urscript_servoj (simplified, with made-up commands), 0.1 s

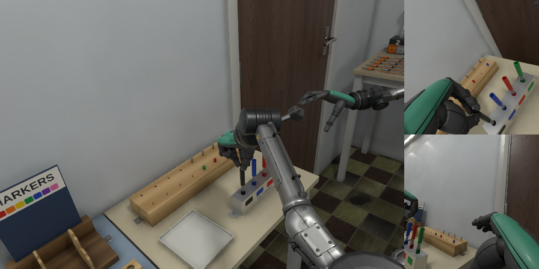R joints 29 69 -51 112 -151 -18 -119, 488 -127 141, 31 79 -53, 69 19 70, 96, tips 15 -12 123, 21 106 124, 4 106 125, -13 107 122, -28 104 102. L joints 39 67 -32 118 65 -62 18, 502 237 155, 6 -7 -100, -92 38 -8, 2, tips 15 -37 124, 24 -53 126, 6 -55 124, -10 -40 65, -22 -39 59. Torso joints 271. Base. Camera 114 709 610, 64 -57 -51, -70 -70 -10
right: servoj([0.5130, 1.2067, -0.8957, 1.9510, -2.6318, -0.3120, -2.0852])
right: rq_move(0)
right: set_thumb([0.015, -0.012, 0.123])
right: set_index([0.021, 0.106, 0.124])
right: set_middle([0.004, 0.106, 0.125])
right: set_ring([-0.013, 0.107, 0.122])
right: set_little([-0.028, 0.104, 0.102])
left: servoj([0.6855, 1.1651, -0.5539, 2.0512, 1.1315, -1.0782, 0.3191])
left: rq_move(249)
left: set_thumb([0.015, -0.037, 0.124])
left: set_index([0.024, -0.053, 0.126])
left: set_middle([0.006, -0.055, 0.124])
left: set_ring([-0.010, -0.040, 0.065])
left: set_little([-0.022, -0.039, 0.059])
set_torso([0.271])
set_base([0.000, 0.000, 0.0000])

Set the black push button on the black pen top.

left: servoj([0.6851, 1.1638, -0.5548, 2.0528, 1.1286, -1.0782, 0.3214])
left: set_index([0.024, -0.054, 0.126])
left: set_middle([0.006, -0.057, 0.125])
left: set_little([-0.021, -0.039, 0.059])
set_base([0.000, 0.000, 0.0002])
